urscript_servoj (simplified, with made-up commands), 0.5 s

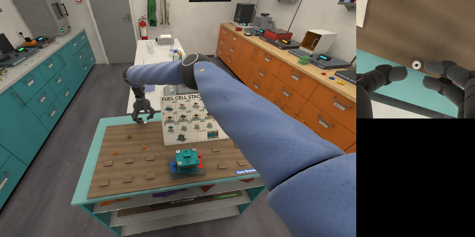R joints 91 -10 -120 46 -68 21 37, 929 178 41, 0 0 -100, -40 92 0, 26, tips 0 -25 159, 15 23 160, -15 23 160. Torso joints 777. Base. Head -4 42. Camera 143 -6 759, 74 -5 -67, -6 -100 0
servoj([1.5907, -0.1803, -2.0984, 0.8089, -1.1803, 0.3629, 0.6470])
rq_move(212)
set_thumb([0.000, -0.025, 0.159])
set_index([0.015, 0.023, 0.160])
set_middle([-0.015, 0.023, 0.160])
set_torso([0.777])
set_base([0.000, 0.000, 0.0000])
set_head([-0.0632, 0.7327])

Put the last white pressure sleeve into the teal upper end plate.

servoj([1.5886, -0.1777, -2.0978, 0.8142, -1.1751, 0.3524, 0.6505])
set_index([0.015, 0.024, 0.160])
set_middle([-0.015, 0.022, 0.160])
set_base([0.000, 0.000, 0.0004])
set_head([-0.0657, 0.7327])
